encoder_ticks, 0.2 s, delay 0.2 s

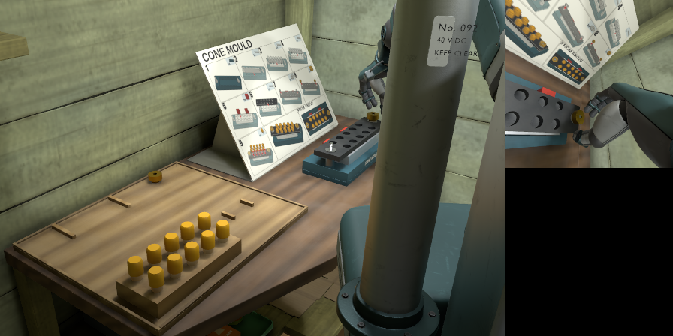R joints -6 51 76 13 -28, 774 68 110, 14 -27 -95, 89 46 0, 40, tips 15 19 124, 21 74 125, 4 75 126. Torso joints 624. Base. Camera -421 262 515, 89 8 -44, 10 -100 1
1984,2623,2912,2193,1733,40,15,19,124,21,74,125,4,75,126,624,0,0,2048

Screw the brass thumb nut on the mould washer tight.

1973,2655,2883,2178,1643,40,15,20,124,21,74,125,4,75,126,624,0,0,2048
